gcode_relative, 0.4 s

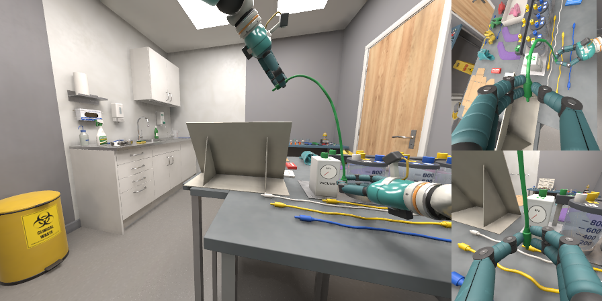R 671 -203 93, 93 32 -17, 34 -93 11, 8, tips 0 -12 144, 12 13 146, -12 12 146. L 683 -20 374, 45 -54 -71, -88 -14 -45, 7, tips 0 15 144, 12 -9 146, -12 -10 146. Base. Camera 198 22 241, 96 24 -14, 24 -97 0

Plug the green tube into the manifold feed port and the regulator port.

T1 G91 G1 X1.0 Y0.2 Z3.0 A0.0 B0.0 C0.0 S0.0
T1 M100 (thumb) 0.0 -2.0 2.0
T1 M100 (index) 0.0 2.0 1.0
T1 M100 (middle) 0.0 2.0 1.0
T2 G91 G1 X-0.8 Y-1.9 Z-2.8 A-3.3 B0.2 C0.0 S0.0
